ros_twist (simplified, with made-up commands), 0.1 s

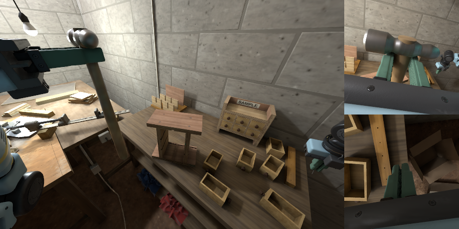R 404 -567 924, 6 -24 -97, -62 -77 15, 3. L 434 114 1306, 60 -80 0, -80 -60 1, 25. Base. Head -4 35. Camera 201 -6 1332, 82 -6 -57, -7 -100 0

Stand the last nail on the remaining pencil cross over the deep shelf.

right_twist: {linear: {x: -0.144, y: 0.161, z: -0.052}, angular: {x: 0.37, y: 0.20, z: 0.12}}
right_gripper: {position: 0.000}
left_twist: {linear: {x: 0.000, y: 0.000, z: 0.000}, angular: {x: 0.00, y: 0.00, z: 0.00}}
left_gripper: {position: 0.000}
cmd_vel: {linear: {x: 0.000, y: 0.000}, angular: {z: 0.00}}
head: {pan: 0.00, tilt: 0.00}
